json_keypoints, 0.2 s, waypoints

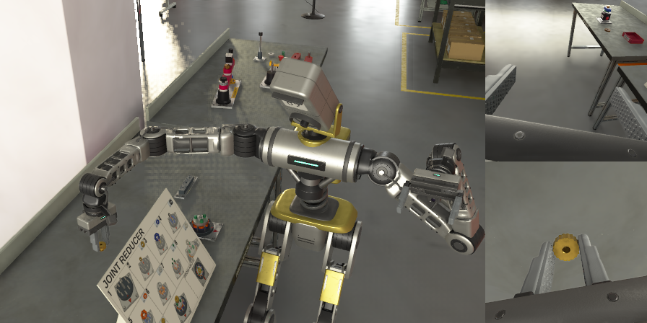R 459 -524 922, 1 -1 -100, 98 -19 1, 28. L 341 358 1210, 95 -11 -29, -14 -98 -10, 110. Base. Camera 1476 334 1951, -80 -32 -50, -38 93 2
{"right": {"points": [458.0, -522.9, 1042.3, 435.6, -519.1, 922.0, 483.1, -528.2, 922.6]}, "left": {"points": [227.3, 370.4, 1245.1, 332.1, 293.6, 1203.5, 350.6, 421.6, 1217.0]}, "base": [0.0, 0.0, 0.000]}

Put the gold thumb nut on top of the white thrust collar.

{"right": {"points": [455.0, -508.8, 1054.4, 434.7, -506.9, 934.3, 476.7, -511.9, 934.6]}, "left": {"points": [227.4, 370.4, 1245.1, 332.2, 293.6, 1203.5, 350.7, 421.6, 1217.0]}, "base": [-0.2, 0.1, 0.000]}
